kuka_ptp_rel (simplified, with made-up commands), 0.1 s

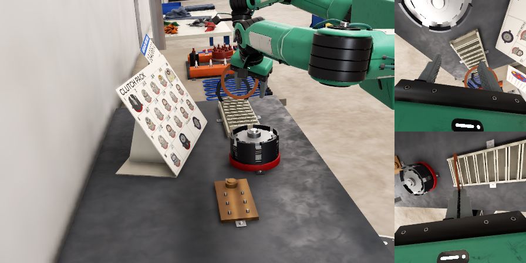R joints 119 65 -110 121 -70 69 -124, 498 -245 1095, 12 35 -93, -3 -93 -36, 2. L joints 100 34 -94 112 -74 61 -50, 503 -1 1067, -3 -47 -88, 81 -52 25, 68. Torso joints 644. Camera 699 1196 1450, -2 -92 -39, -100 5 -7

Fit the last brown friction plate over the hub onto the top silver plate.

R: PTP_REL {A1 -1.18, A2 -0.28, A3 1.28, A4 1.44, A5 -0.43, A6 -4.39, A7 1.83}
R: GRIP(0.0)
L: PTP_REL {A1 -0.89, A2 0.47, A3 1.23, A4 0.42, A5 0.11, A6 -2.78, A7 1.03}
